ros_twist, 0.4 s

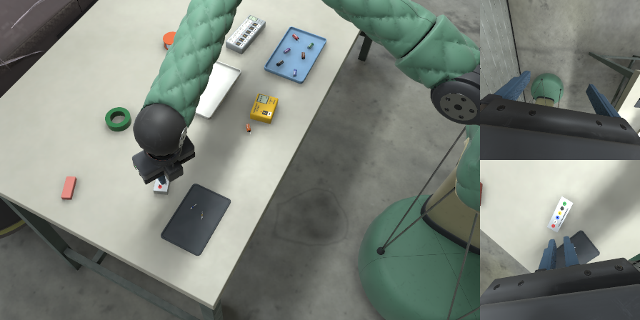R 599 -666 93, -5 -15 -99, -95 32 0, 16. L 717 -46 235, 0 0 -100, 0 -100 0, 110. Camera 881 -269 922, -42 -31 -86, -59 80 0

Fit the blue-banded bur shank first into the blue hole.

right_twist: {linear: {x: 0.000, y: 0.048, z: -0.005}, angular: {x: -0.56, y: 0.36, z: -1.05}}
right_gripper: {position: 0.016}
left_twist: {linear: {x: 0.001, y: 0.003, z: 0.000}, angular: {x: 0.00, y: 0.00, z: 0.00}}
left_gripper: {position: 0.110}
